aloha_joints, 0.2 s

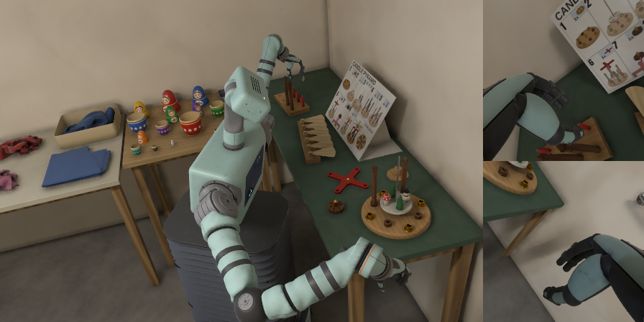R joints 56 65 -23 95 110 -88 15, 574 -272 942, -1 0 -100, 72 70 0, 35, tips 12 15 104, 18 63 106, 4 63 105. L joints -25 61 102 80 107 -136 34, 77 765 1039, -1 -2 -100, -70 -72 2, 38, tips 13 -14 104, 18 -65 105, 4 -65 105. Torso joints 180. Base. Camera 590 -1037 1897, -36 74 -57, 93 33 -16
[-0.442, 1.070, 1.788, 1.394, 1.865, -2.371, 0.599, 0.47, 0.013, -0.014, 0.104, 0.018, -0.065, 0.105, 0.004, -0.065, 0.105, 0.979, 1.135, -0.406, 1.665, 1.916, -1.543, 0.259, 0.44, 0.012, 0.015, 0.104, 0.018, 0.063, 0.106, 0.004, 0.063, 0.105, 0.180, 0.000, 0.000, 0.000]

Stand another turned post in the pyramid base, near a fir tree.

[-0.419, 1.111, 1.860, 1.212, 1.675, -2.299, 0.419, 0.47, 0.013, -0.014, 0.104, 0.018, -0.065, 0.105, 0.004, -0.065, 0.105, 0.980, 1.135, -0.407, 1.665, 1.916, -1.543, 0.260, 0.44, 0.013, 0.015, 0.104, 0.018, 0.063, 0.106, 0.004, 0.063, 0.105, 0.180, 0.000, 0.000, 0.000]
